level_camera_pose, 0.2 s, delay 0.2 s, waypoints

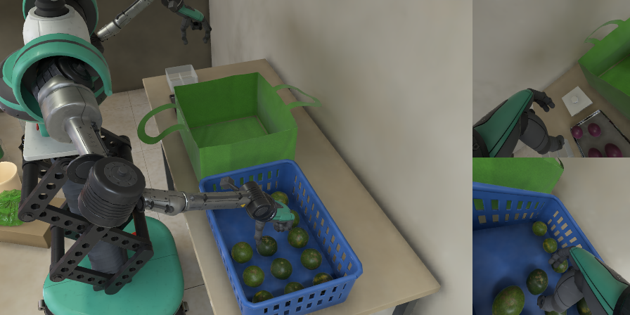R 83 904 724, -7 99 -8, 68 11 73, 65, tips 15 7 124, 24 87 125, 6 87 126, -10 40 66, -22 39 60. L -153 722 1476, -1 100 -1, -96 -1 -29, 57, tips 15 -11 124, 24 -82 126, 6 -83 125, -10 -41 66, -21 -40 59. Base. Camera 990, 0 66 75, 100 0 0
R521726431493599492568511573065t500500500i500500500m500500500r500500500l500500500 L462680619499600499404499471057t500500500i500500500m500500500r500500500l500500500 B500500500

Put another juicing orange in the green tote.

R521733432496600493562508578066l500500499 L462681619499600499404499471057i500499500r500501501
